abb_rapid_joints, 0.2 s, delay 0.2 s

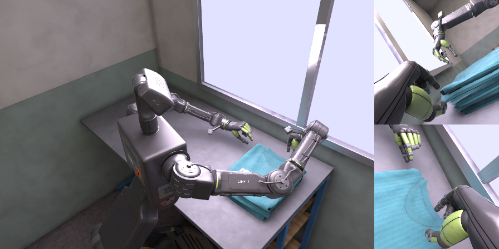R joints 73 28 -51 56 86 -85 -32, 598 -176 148, -22 2 -98, 53 84 -10, 24, tips 15 20 124, 15 74 125, 7 43 75, -10 40 66, -22 39 60. L joints 66 39 -98 71 25 44 45, 560 61 79, 29 -76 -58, -20 54 -82, 16, tips 15 -25 124, 16 -68 125, 7 -44 74, -10 -40 66, -21 -39 60. Torso joints 379. Base. Camera -224 -801 1061, 36 72 -60, 87 -50 -7
T_ROB_R: MoveAbsJ [72.6,27.6,-51.4,55.9,86.2,-85.3,-32.5], vmax, fine, tool0;
T_ROB_R: g_MoveTo 24.2;
T_ROB_R: Set_thumb [14.6,19.6,124.4];
T_ROB_R: Set_index [15.2,74.1,125.5];
T_ROB_R: Set_middle [6.5,43.4,74.5];
T_ROB_R: Set_ring [-10.0,40.4,65.8];
T_ROB_R: Set_little [-21.6,39.3,59.7];
T_ROB_L: MoveAbsJ [66.0,39.4,-98.3,70.8,25.5,44.2,44.6], vmax, fine, tool0;
T_ROB_L: g_MoveTo 15.8;
T_ROB_L: Set_thumb [15.1,-25.1,124.2];
T_ROB_L: Set_index [15.6,-68.0,125.4];
T_ROB_L: Set_middle [6.6,-43.8,73.7];
T_ROB_L: Set_ring [-10.1,-39.8,66.4];
T_ROB_L: Set_little [-21.4,-39.0,59.8];
Set_torso [378.7];
Set_base [0.0,0.0,0.0];

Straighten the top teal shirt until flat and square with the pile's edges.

T_ROB_R: g_MoveTo 24.1;
T_ROB_R: Set_thumb [14.8,19.9,124.4];
T_ROB_R: Set_index [15.2,74.1,125.4];
T_ROB_R: Set_middle [6.5,43.4,74.6];
T_ROB_R: Set_ring [-10.0,40.3,65.3];
T_ROB_R: Set_little [-21.4,39.3,59.7];
T_ROB_L: MoveAbsJ [65.4,42.1,-98.1,73.7,25.3,44.1,43.9], vmax, fine, tool0;
T_ROB_L: g_MoveTo 16.6;
T_ROB_L: Set_thumb [15.2,-24.8,124.2];
T_ROB_L: Set_index [14.6,-69.0,125.4];
T_ROB_L: Set_middle [6.6,-43.7,73.8];
T_ROB_L: Set_ring [-10.1,-39.8,66.5];
T_ROB_L: Set_little [-21.2,-38.7,60.0];
